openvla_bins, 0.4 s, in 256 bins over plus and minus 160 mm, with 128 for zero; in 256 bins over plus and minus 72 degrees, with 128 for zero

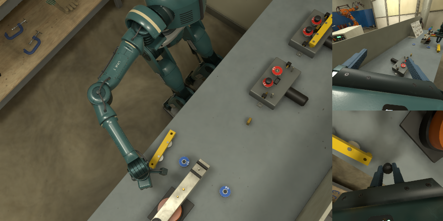R -80 278 1395, 10 36 93, 23 90 -37, 25. L 546 -528 1288, 10 97 -22, -90 18 40, 110. Base. Camera 1438, -11 -36 -93

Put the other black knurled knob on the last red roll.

185 72 118 125 115 94 0 128 128 128 128 128 128 255 128 128 128
